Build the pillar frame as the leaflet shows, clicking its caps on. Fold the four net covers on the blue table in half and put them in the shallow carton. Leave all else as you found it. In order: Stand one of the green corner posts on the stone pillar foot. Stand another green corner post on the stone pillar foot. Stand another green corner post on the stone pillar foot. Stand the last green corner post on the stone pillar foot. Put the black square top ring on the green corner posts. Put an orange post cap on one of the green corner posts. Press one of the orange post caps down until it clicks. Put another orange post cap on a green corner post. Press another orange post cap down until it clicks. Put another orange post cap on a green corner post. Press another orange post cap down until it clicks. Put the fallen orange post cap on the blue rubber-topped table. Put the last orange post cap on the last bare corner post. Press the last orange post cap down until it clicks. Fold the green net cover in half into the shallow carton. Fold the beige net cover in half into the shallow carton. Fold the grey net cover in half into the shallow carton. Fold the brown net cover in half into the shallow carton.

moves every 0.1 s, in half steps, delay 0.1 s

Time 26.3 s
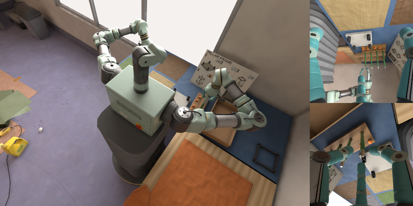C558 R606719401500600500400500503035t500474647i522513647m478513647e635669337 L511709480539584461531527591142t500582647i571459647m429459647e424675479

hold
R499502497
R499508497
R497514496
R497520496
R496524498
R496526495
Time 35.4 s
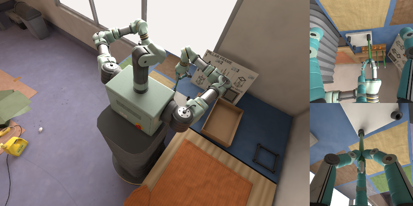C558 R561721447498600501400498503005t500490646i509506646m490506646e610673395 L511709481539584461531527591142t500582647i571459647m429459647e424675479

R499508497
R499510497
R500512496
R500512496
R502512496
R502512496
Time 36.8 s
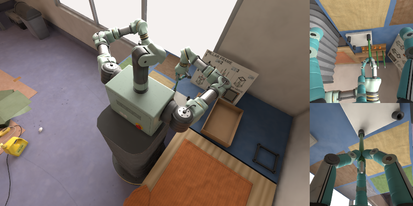C558 R561723447498600501400498503005t500490646i509506646m490506646e610675395 L511709481539584461531527591142t500582647i571459647m429459647e424675479

R500514496
R500514496
R500514496
R500514496
R502514496
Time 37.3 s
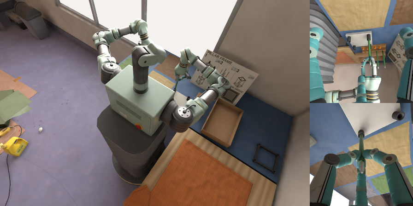C558 R561725447498600501400498503005t500490646i509506646m490506646e610675395 L511709481539584461531527591142t500582647i571459647m429459647e424675479

R502514496
R502516496
Rt499522486
R502518496
hold
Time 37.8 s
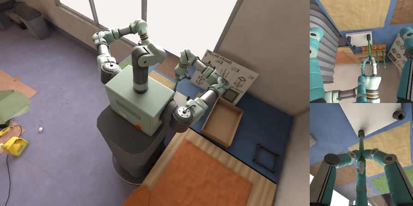C558 R561725447498600502400498503005t500491646i509505646m490506646e610676394 L511709480539584462531527591142t500582647i571459647m429459647e424675479

Rt500523484i471483475m530483474
hold
hold
R500516496
hold
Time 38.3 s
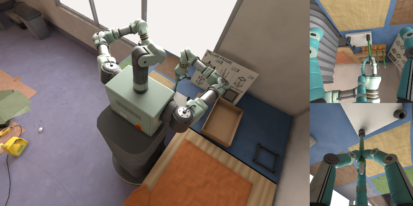C558 R561725447498600502400498503005t500491645i509505645m490506646e610676394 L511709480539584461531527591142t500582647i571459647m429459647e424675479

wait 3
R501510498
R501506498
R501502498e497510501
R499498497
hold
hold
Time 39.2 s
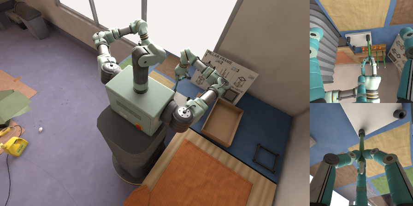C558 R561725447498600501400498503005t500491645i509505645m490506646e609677395 L511709481539584461531527591142t500582647i571459647m429459647e424675479

hold
Rt500518489i477487483m524486483
Rt500506497i491495495m509495495
Rt500499500i501500500m499500500
Rt500498500i501501500m498501500
Rt500497500i502501500m498502500
R502500496t500497500i503502500m497502500
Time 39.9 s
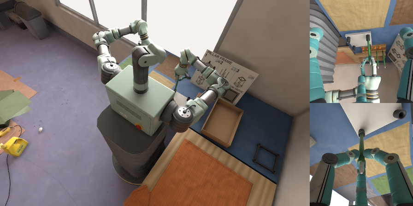C558 R561725447498600501400498503010t500488646i511506646m488507646e609677395 L511709481539584461531527591142t500582647i571459647m429459647e424675479

Rt500487500i511507500m490506500
Rt500488501i512507500
Ri508505501
hold
hold
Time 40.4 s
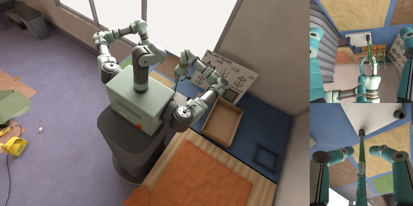C558 R561725447498600501400498503035t500475646i523513647m479513646e610677394 L511709481539584461531527591142t500582647i571459647m429459647e424675479

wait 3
R499488497m499500500
R499476497
R499458497
R499446497499500497500
R501436498
R499436497497500496500
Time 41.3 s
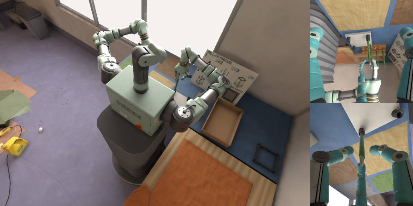C558 R561720447498600501400498503036t500474647i523513647m477513646e610673395 L511709481539584461531527591142t500582647i571459647m429459647e424675479

R499444497
R503456495
R516472488
R533486477
R555494461
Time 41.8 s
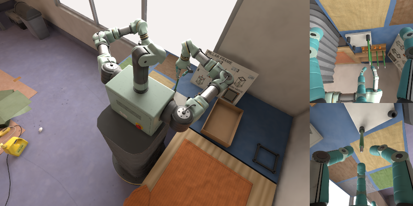C558 R562710446500600500400500503036t500474647i523513647m477513646e609665396 L511709481539584461531527591142t500582647i571459647m429459647e424675479

R573498448
R584500440
R587500438
R587500438
R587500438
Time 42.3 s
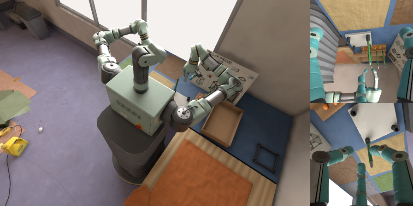C558 R576710437500600500400500503036t500474647i523513647m477513646e620665384 L511709481539584461531527591142t500582647i571459647m429459647e424675479

R588500436
R590500437
R590500437
R590500437
R587500438
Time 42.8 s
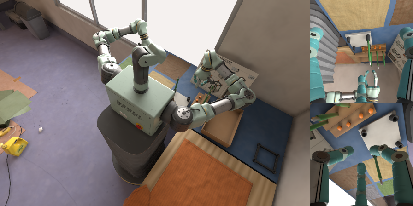C558 R594710425500600500400500503036t500474647i523513647m477513646e630664365 L511709481539584461531527591142t500582647i571459647m429459647e423675478

R587498440
R573498448
R558498459
R535498473
hold
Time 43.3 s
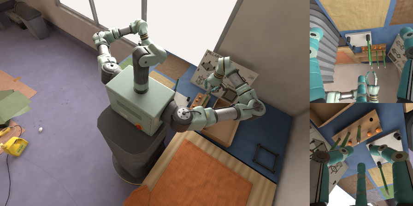C558 R610711414499600500400499503036t500474647i523513647m477513646e634663348 L511709480539584462531527591142t500582647i571459647m429459647e424675479

hold
hold
hold
R499506497
R499516497501500498500
R499532497
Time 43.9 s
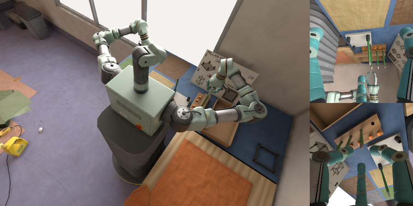C558 R612711412500600500400500503036t500474647i523513647m477513646e635662346 L511709481539584461531527591142t500582647i571459647m429459647e424675479

R501542498
R501548498
R501550498
R499550497
R499550497500502500500
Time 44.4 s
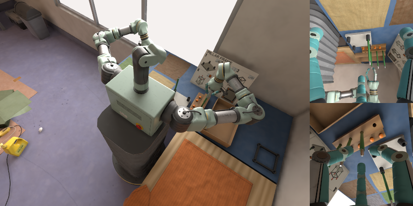C558 R613719412500600500400500503036t500474647i523513647m477513646e635667346 L511709481539584461531527591142t500582647i571459647m429459647e424675479

R499542497
R501532498
R499518497501500498500
hold
hold
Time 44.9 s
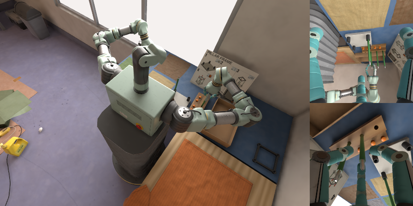C558 R613728412500600500400500503036t500474647i523513647m477513646e634672345 L511709480539584462531527591142t500582647i571459647m429459647e424675479

hold
Rt500504500i496498500m503498500
Rt500505500i495497500m504498500
Rt500505500
Rt500505500i495497500m504498500
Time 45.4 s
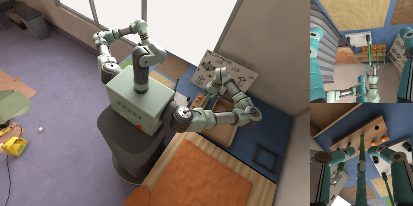C558 R613728412501600500400501503029t500478647i519511647m480512646e634672345 L511709480539584462531527591142t500582647i571459647m429459647e424675479

Rt500505500i495497500m504498500
Rt500505500i495497500m504498500
Rt500505500i495497500m504498500
Rt500505500i495497500m504498500
Rt500505500i495497499m504498500
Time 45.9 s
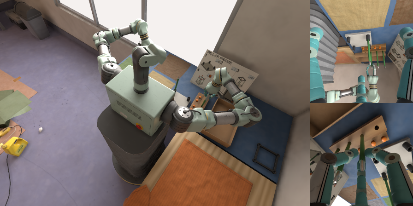C558 R613728412501600500400501503015t500486647i513508647m485509646e634672345 L511709480539584462531527591142t500582647i571459647m429459647e424675479

Rt500505500i495497499m504497500
Rt500505500i495497500m504497500
Rt500505497i493496496m507496496
Rt500514491i481489486m519489487
Rt500523484i471483475m529483477
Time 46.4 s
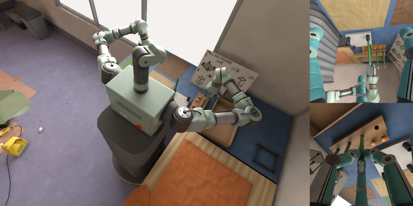C558 R613728412501600500400501503007t500490647i509505647m488507647e634672345 L511709480539584462531527591142t500582647i571459647m429459647e424675479

Rt500524483i470483473m530483475
Ri471483475
hold
Rt500522485i471484475
hold
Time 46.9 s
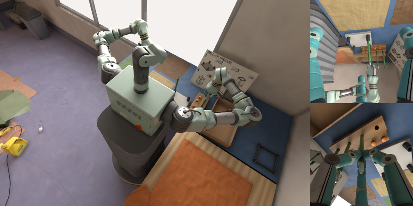C558 R613728412501600500400501503005t500491645i508505646m489507646e634672345 L511709480539584461531527591142t500582647i571459647m429459647e424675479

hold
R501486498
R498474499
R498464499
R498460499
R499460497
R499460497
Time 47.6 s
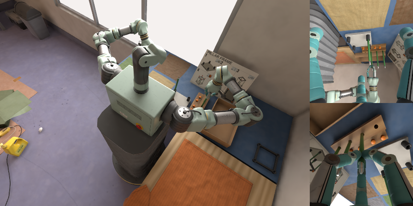C558 R613724412501600500400501503005t500491645i508505646m489507646e634670345 L511709480539584461531527591142t500582647i571459647m429459647e424675479

R496458498
R496456500
R494452499
R491454500
R478466499
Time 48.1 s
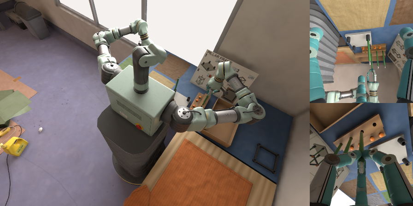C558 R612716412501600500400501503005t500491645i508505646m489507646e635665346 L511709480539584461531527591142t500582647i571459647m429459647e424675479

R461482502
R435492504
R415498507e488518552
R399498507
R393498509499500502500i471485476m530482475
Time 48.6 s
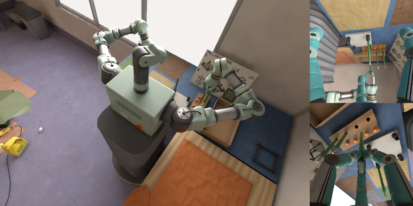C558 R604712413501600500400501503005t500491645i508505646m489507646e634664351 L511709480539584462531527591142t500582647i571459647m429459647e424675479

R392498508
R394498507
R392500506
R394500507
R394500507
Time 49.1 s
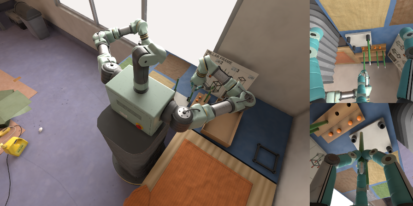C558 R582712415501600500400501503005t500491645i508505646m489507646e629667366 L511709481539584461531527591142t500582647i571459647m429459647e424675478

R394498507
R394498507
R392498506
R394498507
R397498506
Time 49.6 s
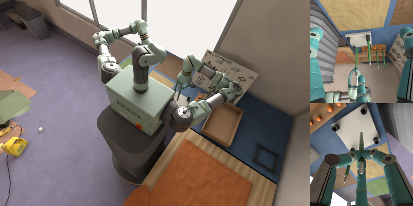C558 R560712418501600500400501503005t500491645i508505646m489507646e619670385 L511709481539584461531527591142t500582647i571459647m429459647e424675478

R411498505
R431498502
R459498501
R480498499
R495498497
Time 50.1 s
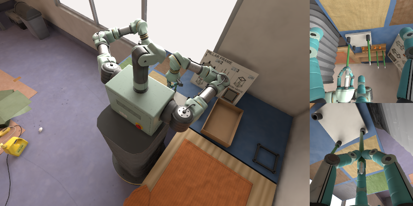C558 R543712419501600500400501503005t500491645i508505646m489507646e607672398 L511709481539584461531527591142t500582647i571459647m429459647e424675479

hold
hold
Rt500522486m530481474
R500500496
R503502495502500501500
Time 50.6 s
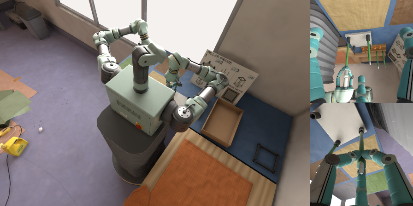C558 R542712419501600500400501503005t500491645i508505646m489507646e606672399 L511709481539584461531527591142t500582647i571459647m429459647e424675479

R504506493504500502500
R505506491
R505508491504500502500
R505508491504500502500
R505508491504500502500
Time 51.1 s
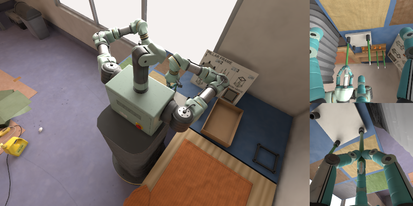C558 R543714419500600501400500503005t500491645i508505646m489507646e607673398 L511709481539584461531527591142t500582647i571459647m429459647e424675479

R504508493
R503510495
R501510498
R499510497
R499510497
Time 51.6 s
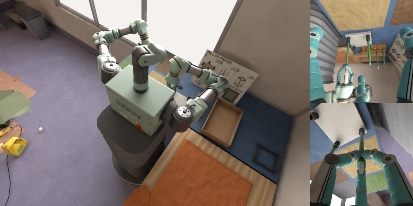C558 R543716418499600503400499503005t500491645i508505646m489507646e608676396 L511709481539584461531527591142t500582647i571459647m429459647e424675479

hold
hold
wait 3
R501502498
R501506498
R502510496
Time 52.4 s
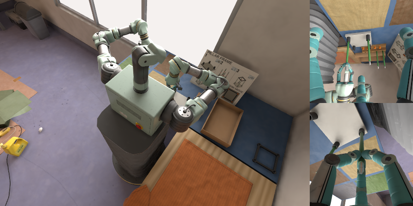C558 R543718418499600503400499503005t500491645i508505646m489507646e608677396 L511709481539584461531527591142t500582647i571459647m429459647e424675479

R500516496
R500520496
R502522496
R502522496
R502522496
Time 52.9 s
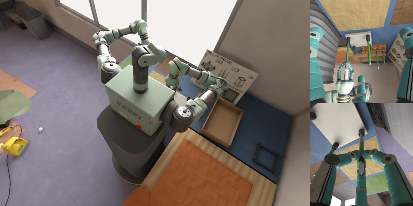C558 R543720418499600503400499503005t500491645i508505646m489507646e608678395 L511709481539584461531527591142t500582647i571459647m429459647e424675479

R500522496
R500522496t499522486i471486477m531482474
R502522496
R502522496
R501520498
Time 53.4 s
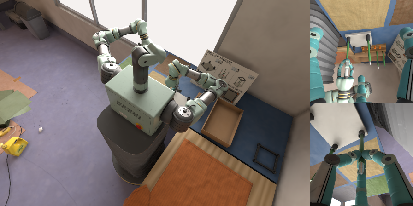C558 R543724418499600503400499503005t500491645i508505646m489507646e608681395 L511709481539584461531527591142t500582647i571459647m429459647e424675479

R501516498
R502512496
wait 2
R500508496t499516490i477489484m524485482
R500504496t500506497i492496496m509495495
R500502496t500499500i501500500m499500500
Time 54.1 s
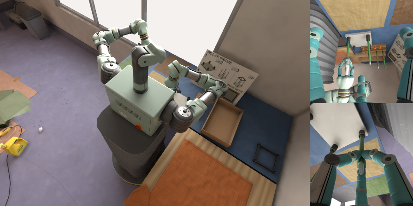C558 R543725418499600503400499503005t500491645i508505646m489507646e608682394 L511709481539584461531527591142t500582647i571459647m429459647e424675479

R502500496t500498500i502501500m499501500
R500498496t500497500i502501500m498501500
Rt500496500i503502500m497502500
R500496496t500487500i513507500m489506500
Rt500487501i512507500
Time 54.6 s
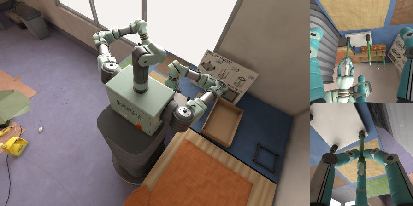C558 R543725418499600503400499503012t500487646i511506646m485509646e608682394 L511709481539584461531527591142t500582647i571459647m429459647e424675479

Rm494503501
Ri504502501
hold
R501496498
R499488497
R499476497
